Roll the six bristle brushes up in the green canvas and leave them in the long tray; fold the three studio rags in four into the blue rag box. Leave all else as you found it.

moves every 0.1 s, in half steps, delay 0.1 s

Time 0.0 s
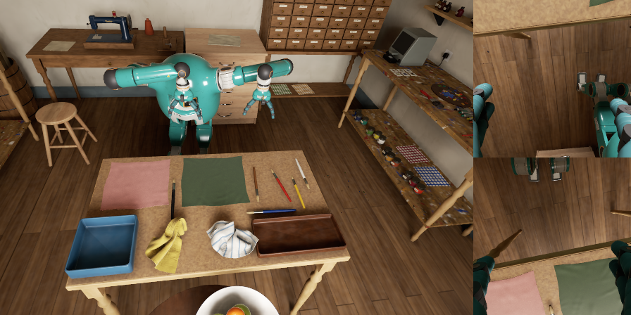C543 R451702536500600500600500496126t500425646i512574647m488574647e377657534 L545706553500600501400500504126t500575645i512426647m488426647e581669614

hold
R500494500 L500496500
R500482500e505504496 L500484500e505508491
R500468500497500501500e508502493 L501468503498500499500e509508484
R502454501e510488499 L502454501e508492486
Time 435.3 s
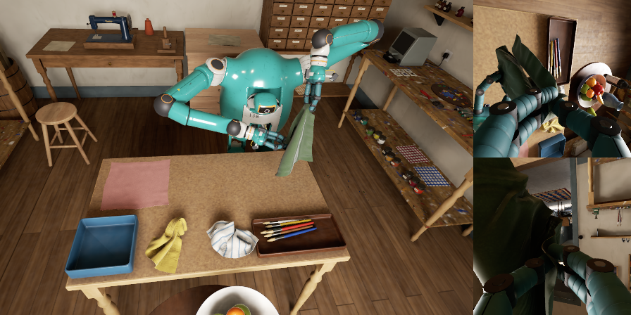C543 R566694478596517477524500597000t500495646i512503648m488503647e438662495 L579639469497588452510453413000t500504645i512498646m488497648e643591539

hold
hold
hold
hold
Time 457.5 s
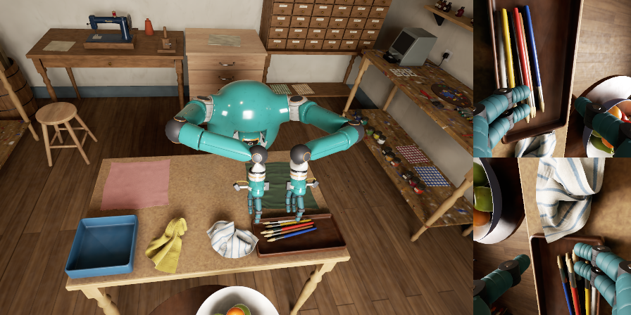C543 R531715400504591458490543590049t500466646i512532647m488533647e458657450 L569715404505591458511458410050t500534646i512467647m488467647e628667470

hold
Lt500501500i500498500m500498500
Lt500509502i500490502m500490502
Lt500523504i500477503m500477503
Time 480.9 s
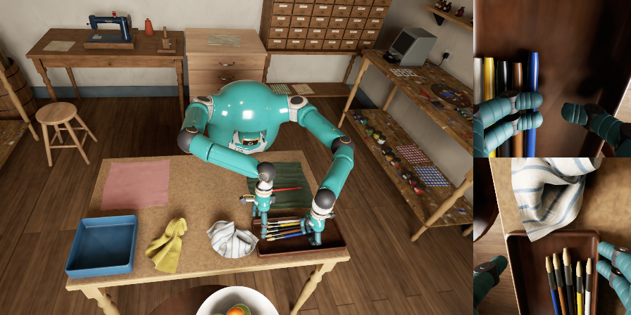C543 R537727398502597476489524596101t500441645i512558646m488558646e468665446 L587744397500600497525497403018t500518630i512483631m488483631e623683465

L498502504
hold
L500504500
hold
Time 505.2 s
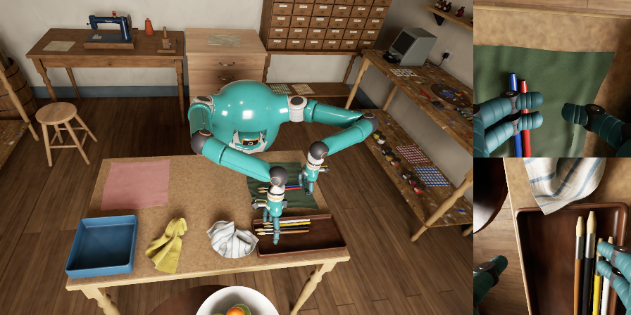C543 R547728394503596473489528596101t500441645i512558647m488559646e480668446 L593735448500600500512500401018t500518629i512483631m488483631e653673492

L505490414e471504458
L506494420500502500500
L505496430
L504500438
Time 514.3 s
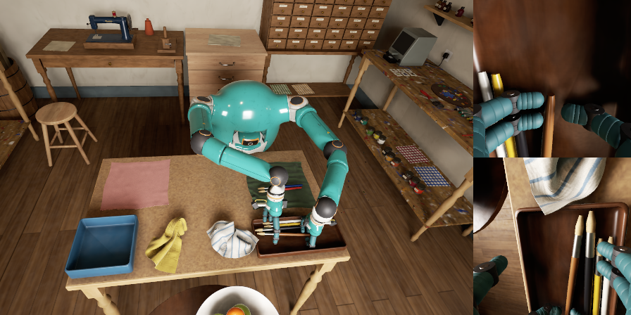C543 R547728394503596473489528596101t500441645i512558647m488559646e480667446 L586746399499599514500514401017t500518629i512484631m488484631e613686461

L500504500
L502504500
L502504500
hold
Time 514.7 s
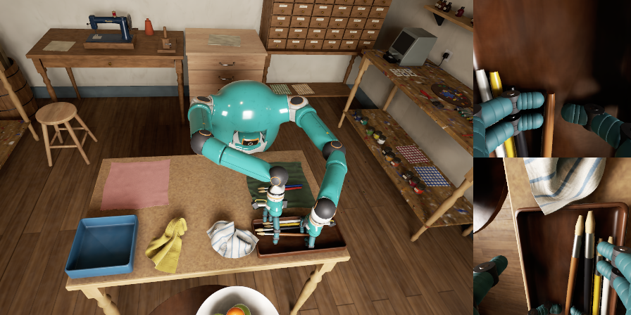C543 R547728394503596473489528596101t500441645i512558647m488559646e480667446 L585747399499599514500514401017t500518629i512484631m488484631e613686461

hold
L498502500
L496502499t500496500i500504500m500504500
Li500505500m500505500
Lt500496500i500505500
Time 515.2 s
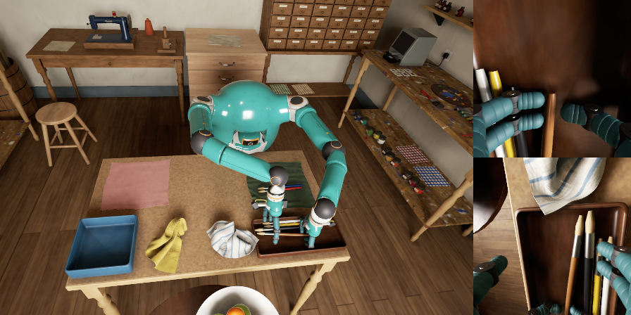C543 R547728394503596473489528596101t500441645i512558647m488559646e480668446 L585747399499599514500514401012t500515629i512486631m488486630e613686461

Lt500496500i500505500m500505500
Lt500502500i500505500m500499500
Lt500501500i500501500m500501500
Lt500499499i500501499m500502499
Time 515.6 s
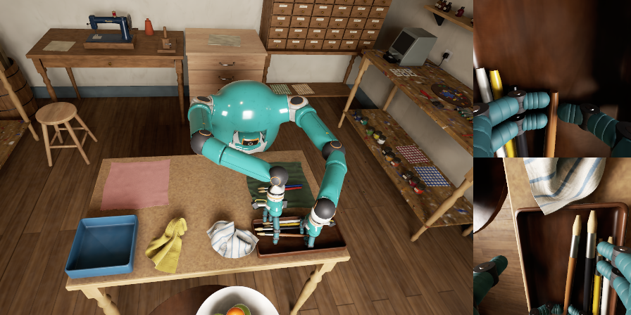C543 R547728394503596473489528596101t500441645i512558647m488559646e480668446 L585746399498599514500514401009t500515629i512490631m488488630e613686461

Lt500497498i500501498
Lt500496498i500502498m500503499
Lt500497499i500502499
hold
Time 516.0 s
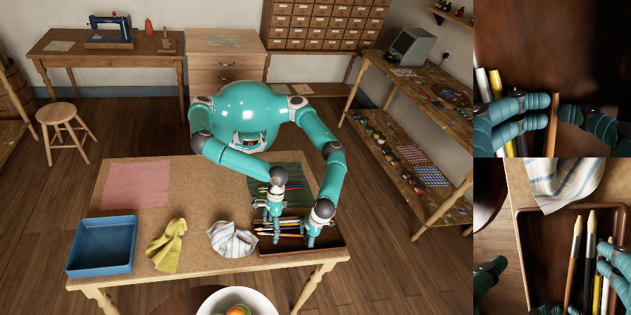C543 R547728394503596473489528596101t500441645i512558647m488559646e480668446 L585747399498599514500514401007t500513628i512490630m488489630e613686461

hold
hold
hold
hold
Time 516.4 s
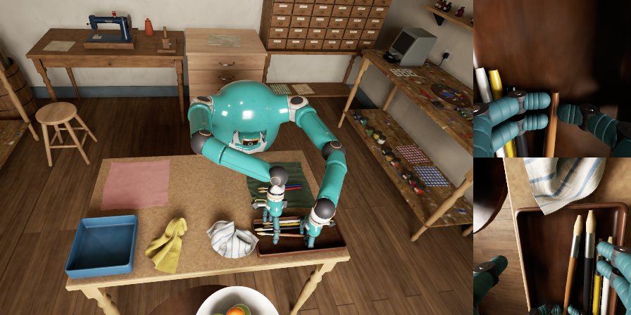C543 R547728394503596473489528596101t500441645i512558647m488559646e480668446 L585747399499599514500514401007t500513629i512490630m488489630e613686461

hold
hold
hold
L500500502
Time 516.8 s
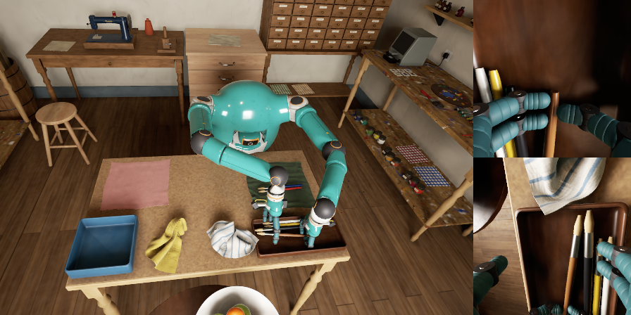C543 R547728394503596473489528596101t500441645i512558647m488559646e480668446 L585747399499599514500514401007t500513629i512490630m488489630e613686461

L502496502
L502492500
L504488501
L504486501498498500500t500497499i500503499m500503499
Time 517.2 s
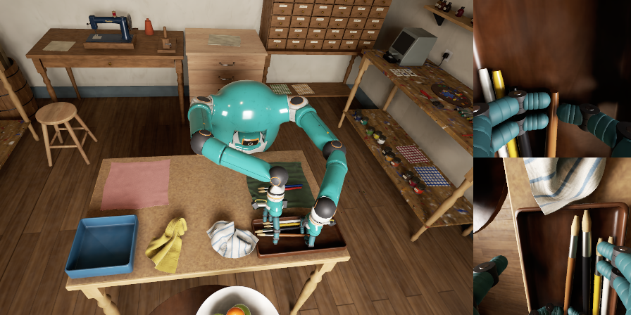C543 R547728394503596473489528596101t500441645i512558647m488559646e480668446 L585745399499599514500514401007t500513629i512490630m488489630e613685461

L506484503494498499500
L507480505490498499500
L509478507488496498500
L509482507490496499500
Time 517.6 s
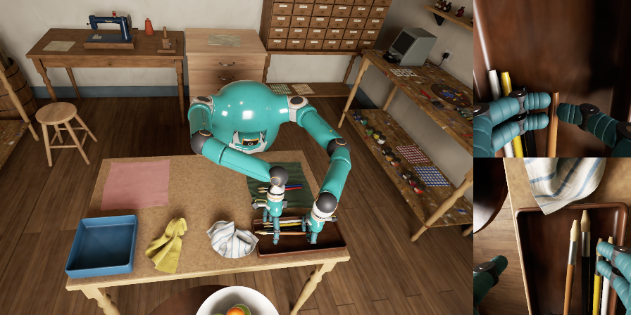C543 R547728394503596473489528596101t500441645i512558647m488559646e480667446 L587741400499600507503507400007t500513629i512490631m488489631e620682464

L507488505492496499500
L504494502
L500498502
hold
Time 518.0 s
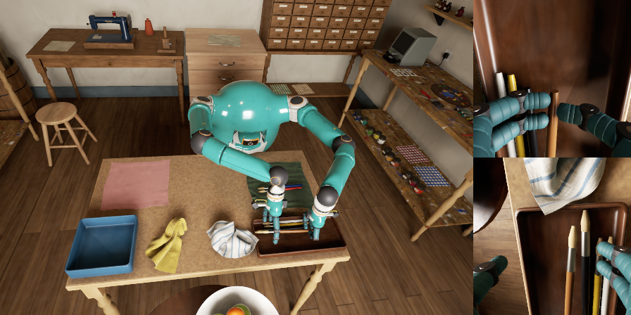C543 R547728394503596473489528596101t500441645i512558647m488559646e480668446 L588740401500600504504504400007t500513629i512490631m488489631e623681465

hold
L503488506498500500500
L504478513496498499500
L506474519494496499500e528476518
L505478525496496499500
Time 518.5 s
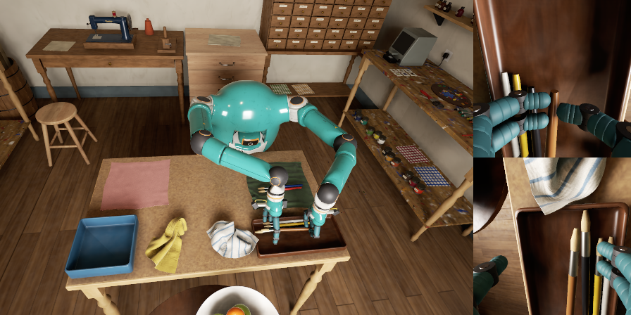C543 R547728393503596473489528596101t500441645i512558647m488559646e480668446 L588737402500600502505502400007t500513629i512490631m488489631e625680466

L506484531498496500500
L504492535
L503494541500498500500
L502494547
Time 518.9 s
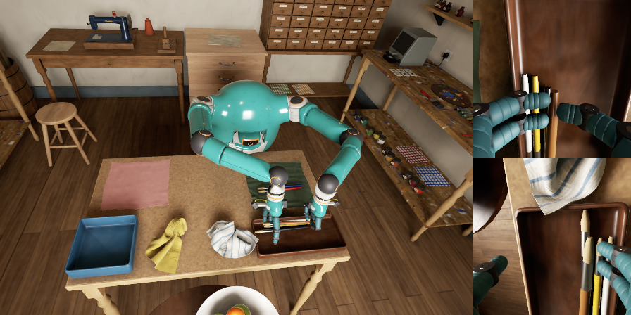C543 R547728394503596473489528596101t500441645i512558647m488559646e480668446 L589734409500600500508500400007t500513629i512490631m488489631e632676471

L501496553502498500500
Rm500499500 L499498556t500495497
L499498556502498500500
L501498557
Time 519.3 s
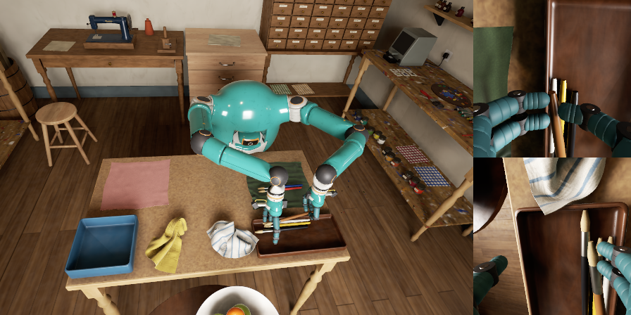C543 R547728394503596473489527596101t500440645i512558647m488559646e480668446 L590733420500600500509500400007t500514630i512489631m488491630e639675476

L500500559500498500500m500503499
L500504561
L502506565
L501510571502498500500
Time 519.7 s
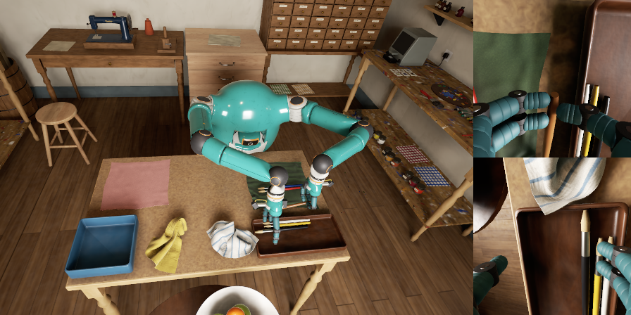C543 R547728394503596473489528596101t500441645i512558647m488558646e480668446 L590733434500600500511500401006t500513629i512490631m488489631e648674485

L501512571
L501514571502498500500e524490535
L499514568500498500500
L498514564
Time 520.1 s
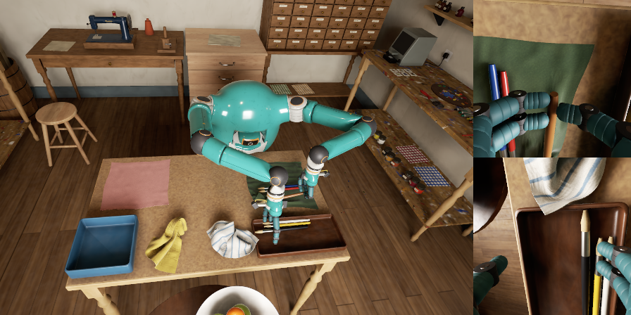C543 R547728394503596473489528596101t500441645i512558647m488558646e480667446 L591736448500600500512500401007t500513629i512490631m488489631e652673490

L499516554
L500514546
L499514538
L498514532
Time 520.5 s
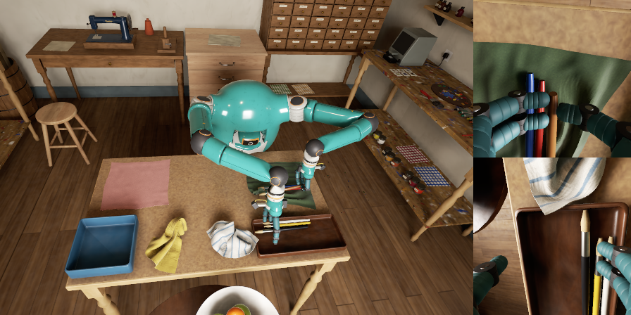C543 R547728394503596473489528596101t500441645i512558647m488558646e480667446 L590739461500600500513500401007t500513629i512489631m488490631e657673497

L496516528
L497516526
L499516522
L499514520
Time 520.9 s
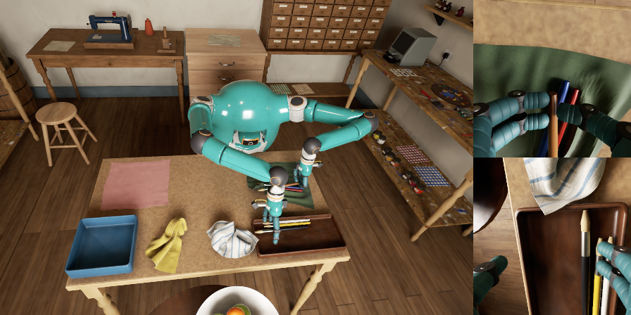C543 R547728394503596473489528596101t500441645i512558647m488558646e480667446 L590742466500600500513500401007t500513629i512489632m488490631e657673498

L500512516
L498508512
L499504506
L500502502
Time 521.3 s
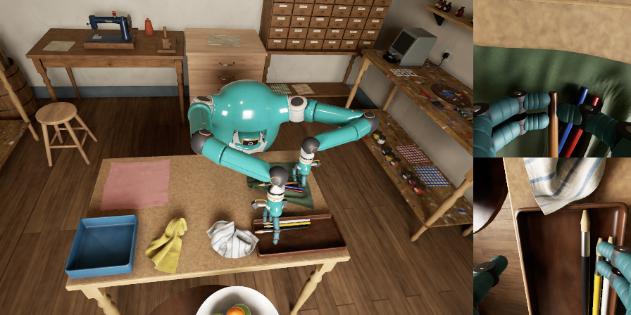C543 R547728394503596473489528596101t500441645i512558647m488558646e480667446 L590745470500600500512500401006t500513629i512490631m488490631e658674499

hold
Lt500496498i500504498m500504498
hold
hold
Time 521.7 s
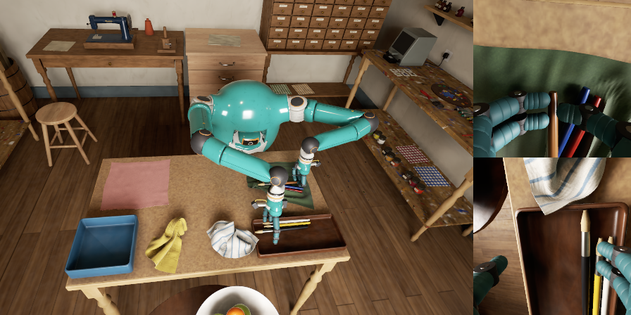C543 R547728394503596473489528596101t500441645i512558647m488558646e480667446 L590745470500600500512500401006t500513629i512490631m488490631e658674499

L500498500502504500500
L500496502504508501500
L500496502504512501500
L500496502504512501500
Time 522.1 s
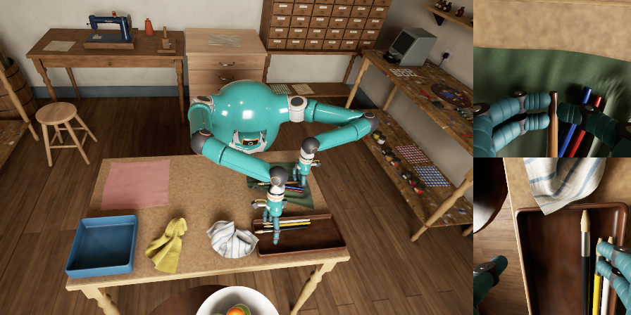C543 R547728394503596473489528596101t500441645i512558647m488558646e480667446 L590744471500600502509502400006t500513630i512490631m488490630e658674499

L500500502504510501500
L500502502502508500500
L500506502502508500500
L499506504502508500500
